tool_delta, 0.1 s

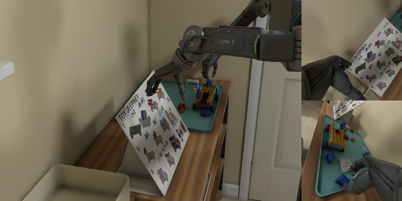R 295 722 1889, 0 100 -1, -84 0 -53, 28, tips 13 19 104, 20 59 106, 5 59 105, -8 33 55, -18 33 50. L 44 450 1038, 0 100 0, 88 0 -48, 81, tips 13 10 103, 18 -89 104, 3 -90 105, -11 -90 102, -24 -88 86. Base. Camera 1570, 0 41 91, 100 1 0

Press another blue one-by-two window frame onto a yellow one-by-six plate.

R499501503500499500500t500500500r500500500l500500500 L499500501 B500500500
